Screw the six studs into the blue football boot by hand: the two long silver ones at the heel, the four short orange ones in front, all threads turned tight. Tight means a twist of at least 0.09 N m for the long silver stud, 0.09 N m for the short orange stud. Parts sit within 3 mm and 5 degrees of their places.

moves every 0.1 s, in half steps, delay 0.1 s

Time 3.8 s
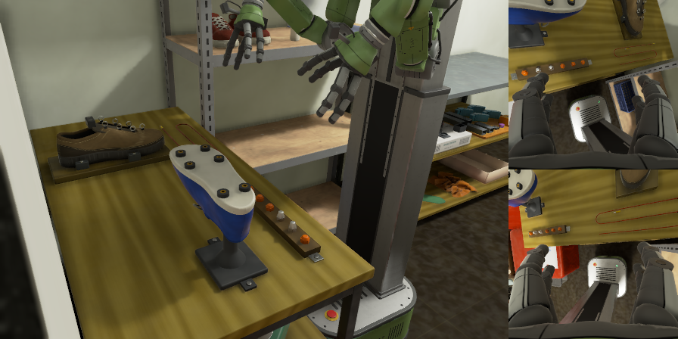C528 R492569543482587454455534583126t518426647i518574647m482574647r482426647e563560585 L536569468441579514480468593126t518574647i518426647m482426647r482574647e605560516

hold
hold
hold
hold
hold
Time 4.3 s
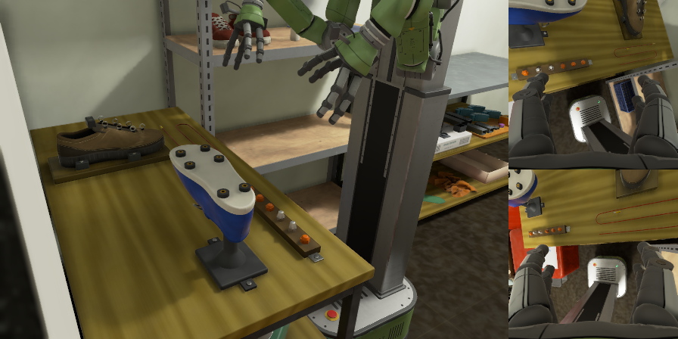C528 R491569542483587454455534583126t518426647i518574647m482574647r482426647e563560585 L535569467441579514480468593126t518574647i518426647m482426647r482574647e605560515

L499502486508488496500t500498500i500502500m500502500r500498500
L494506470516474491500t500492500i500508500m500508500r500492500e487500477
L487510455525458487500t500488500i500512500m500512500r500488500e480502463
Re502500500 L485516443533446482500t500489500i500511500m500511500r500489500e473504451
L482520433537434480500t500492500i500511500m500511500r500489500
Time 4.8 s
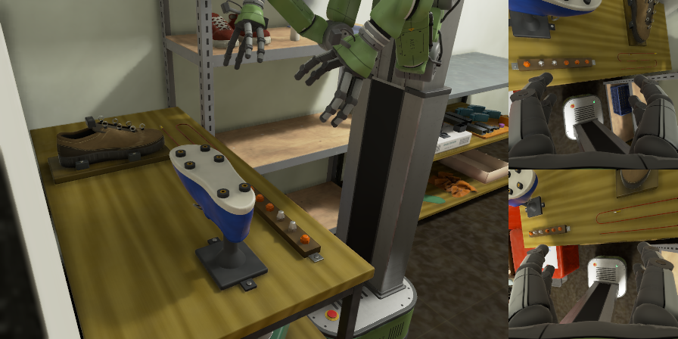C528 R492569542482587454455534583126t518426647i518574647m482574647r482426647e563560585 L534570462443581512463461584116t518566647i518434647m482434647r482566647e602560511

L482522431539426480500t500494500i500511500m500511500r500489500
L482524433539422480500t500495500i500511500m500511500r500489500
L483526439539420480500t500495500i500511500m500511500r500489500
L481528445535420480500t500493500i500511500m500511500r500489500
L479528451533418482500t500492500i500511500m500511500r500489500
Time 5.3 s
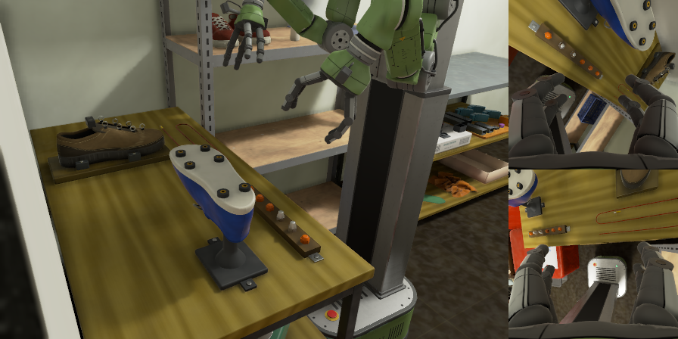C528 R492569542482587454455534583126t518426647i518574647m482574647r482426647e563560585 L530577445452587508417452526088t518555647i518451647m482451647r482549647e594563496

L478530459531416482500t500491500i500511500m500511500r500488500
L478532463531416484500t500491500i500512500m500512500r500488500
L478534469529414486500t500491500i500512500m500512500r500488500
L479536475525412487500t500491500i500512500m500512500r500488500
L477538485523414487500t500489500i500512500m500512500r500488500
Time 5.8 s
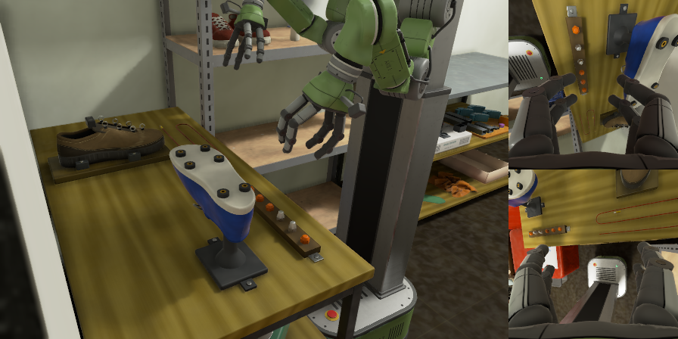C528 R492569542482587454455534583126t518426647i518574647m482574647r482426647e563560585 L524586433463593503420469449057t518541647i518468647m482468647r482532647e587565487

L475540491523414489500t500488500i500506500m500506500r500494500
L476540497521412489500t500487500i500505500m500505500r500496500
L476542503519410489500t500496499i500506498m500506498r500494498
L479544513516410491500t500487495i500522492m500522492r500478492
L481546519514410493500t500496500i500501500m500500501r500499500
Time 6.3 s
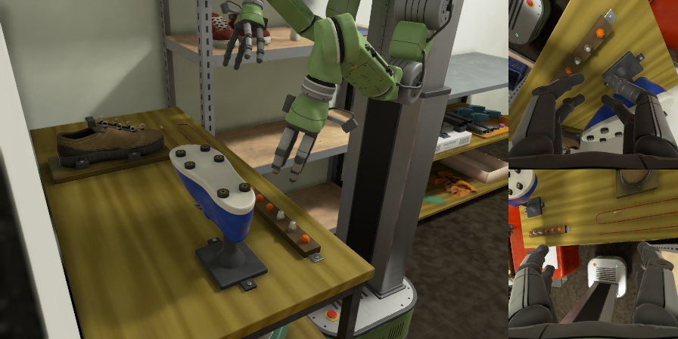C528 R492569542482587455455534583126t518426647i518574647m482574647r482426647e563560585 L518597431474597497478491403028t518524647i518480647m482480647r482520647e583566484

L483542523512418495500t500490497i500510496m500510496r500490496
L487538525510430495500t500502502i500489503m500489503r500511503e498512508
L493528520506448498500m500492502
L495518514504464500500
L498506508502482500500
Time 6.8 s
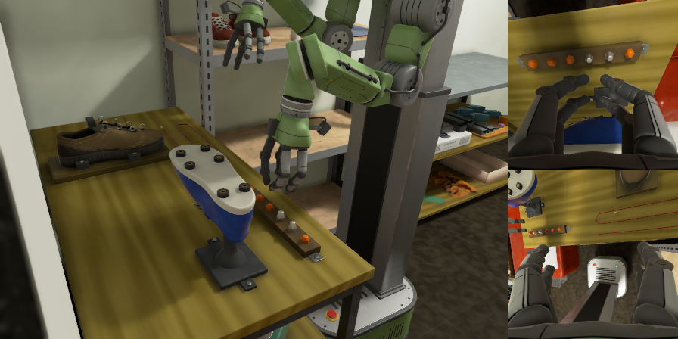C528 R492569542482587455455534583126t518426647i518574647m482574647r482426647e562561585 L514608436484598492543499410018t518519646i518484645m482484645r482516645e582568486

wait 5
L502498502
hold
hold
L500512502500502500500t500498500i500501501m500502500r500499501
L500528504500508500500t500496499i500504499m500506498r500496499
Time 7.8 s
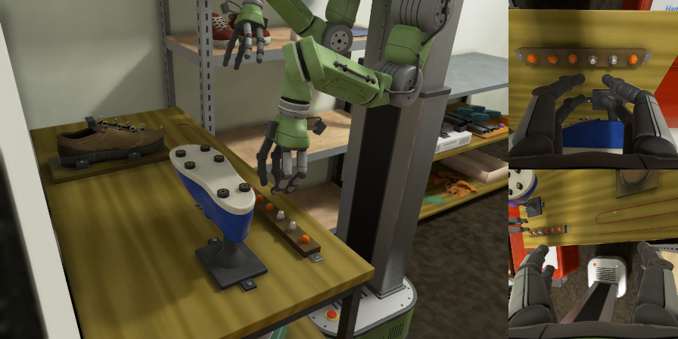C528 R492569542483587454455534583126t518426647i518574647m482574647r482426647e562561585 L514608437485598491550500413024t518520646i518480646m482480647r482520646e582568487

L498542504500512500500t500486495i500519493m500520492r500481493
L498550504500514502500t500498499i500504499m500504499r500496499
L500552504500512502500t500491497i500514495m500513495r500486495
L500550504500510500500t500507503i500491504m500490504r500509504
L500538504
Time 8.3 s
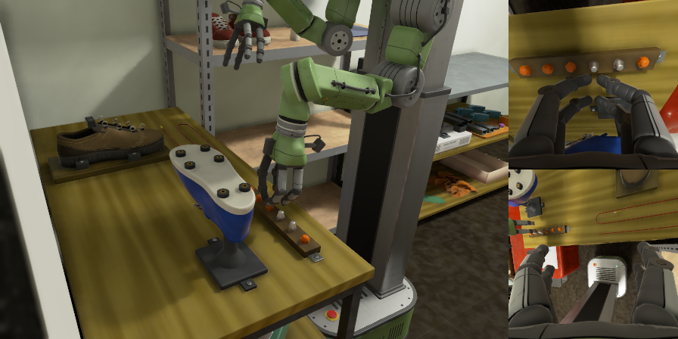C528 R492569542483587454455534583126t518426647i518574647m482574647r482426647e562561585 L513619437484598493541500409004t518511644i518491643m482492643r482509643e584569488

L502528504
L502518502
L502510500
hold
hold
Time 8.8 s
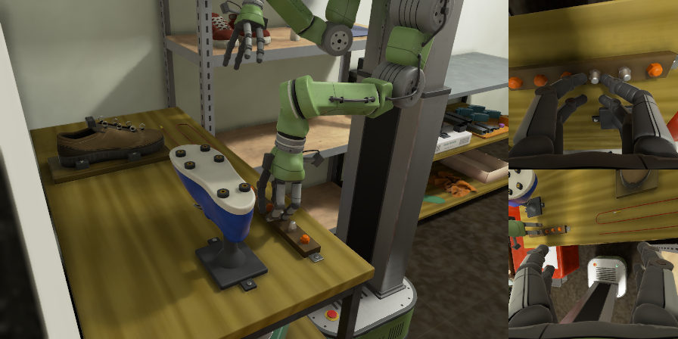C528 R492569542483587454455534583126t518426647i518574647m482574647r482426647e562561585 L513626438484599494539500408019t518517646i518483647m482483646r482517647e584569488

hold
L500500502t500495500i500505500m500504500r500495500
L500502500500502502500
L502502500t500495500i500505500m500504500r500495500
Lt500499500i500501500m500501500r500499500
L502502502t500496498i500507497m500505498r500494497
